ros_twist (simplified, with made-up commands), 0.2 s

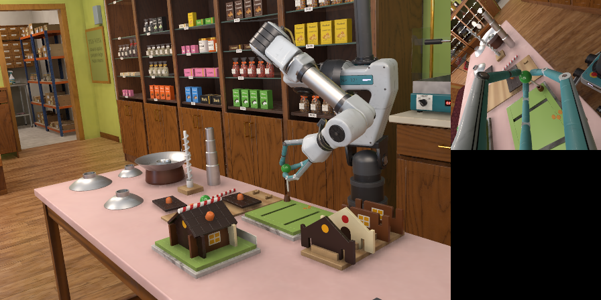R 416 -81 128, -29 -80 -52, -22 59 -78, 23, tips 0 -18 199, 14 9 199, -17 10 199. Base. Camera 1569 654 502, -75 -63 -22, -63 77 -8

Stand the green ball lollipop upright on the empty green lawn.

twist: {linear: {x: -0.005, y: -0.011, z: -0.024}, angular: {x: -0.04, y: -0.13, z: 0.00}}
gripper: {position: 0.009}
thumb: {thumb_x: 0.000, thumb_y: 0.000, thumb_z: 0.000}
index: {index_x: 0.000, index_y: 0.000, index_z: 0.000}
middle: {middle_x: 0.000, middle_y: 0.000, middle_z: 0.000}
cmd_vel: {linear: {x: 0.000, y: 0.000}, angular: {z: 0.00}}
